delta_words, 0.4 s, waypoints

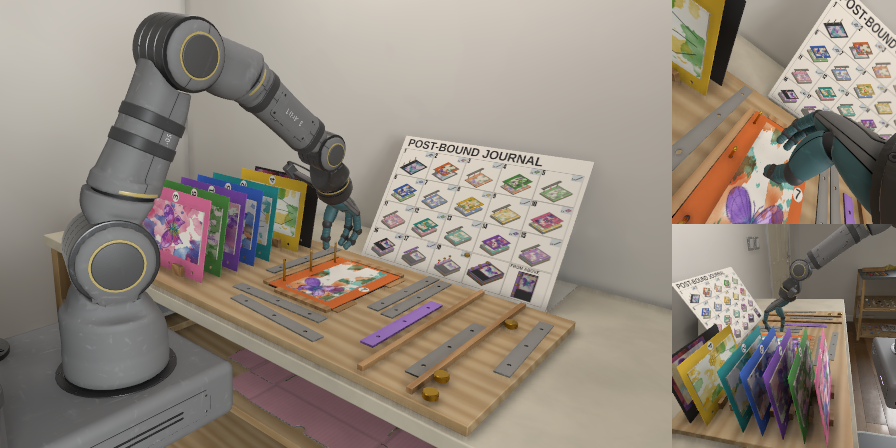R 15 335 1030, -19 98 6, 72 10 69, 32, tips 12 17 105, 18 62 105, 3 62 105. Base. Camera 1254, 1 28 96, 100 -5 0

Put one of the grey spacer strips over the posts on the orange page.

R left 19 down 5 away 32 ccw 28 tipright 10 open 1t500500500i500500500 B500500500
